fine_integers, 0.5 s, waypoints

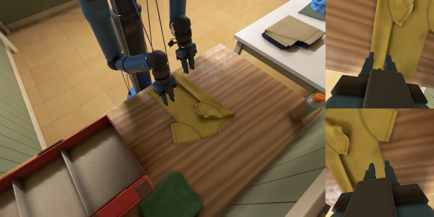R 415 -152 907, 27 -1 -96, -10 -99 -2, 28. L 349 50 931, 33 -1 -95, 0 -100 1, 32. Base. Camera 756 -438 1574, -42 30 -86, 65 76 -5
41546,-15152,90702,-31001,1575,-4306,2788,34875,5034,93072,30926,-39,5179,3210,0,0,0

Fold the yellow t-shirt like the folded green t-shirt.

35363,-16544,90836,-30985,61,-4952,2788,43034,4848,93834,30809,-55,6054,3210,-2,-6,-1
